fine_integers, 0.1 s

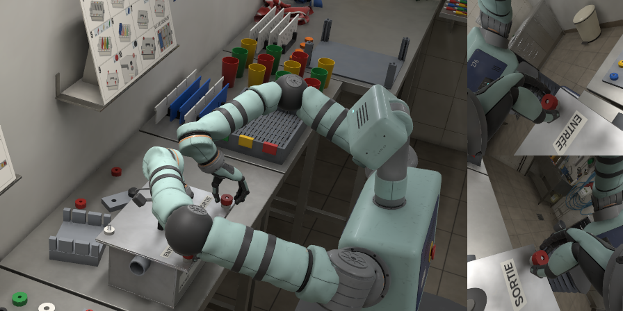R 433 -116 162, 0 0 -100, -86 -50 0, 35, tips 13 16 105, 21 63 105, 5 63 105. L 435 115 162, 0 0 -100, 97 -24 0, 35, tips 13 -16 104, 20 -63 106, 5 -63 105. Base. Camera -36 1379 1256, 25 -81 -53, -93 -36 11
43338,-11575,16219,-27216,15648,-1,3454,1326,1562,10460,2053,6279,10492,547,6274,10538,43524,11487,16212,24713,19334,20,3452,1279,-1578,10427,1998,-6301,10553,535,-6279,10506,0,0,0

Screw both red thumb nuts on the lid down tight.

43352,-11544,16227,-29966,9391,33,2865,1226,2012,10460,1954,5979,10592,547,5874,10538,43366,11598,16164,20073,24144,16,2956,1279,-1878,10427,1998,-5851,10553,535,-5929,10506,15,-5,0
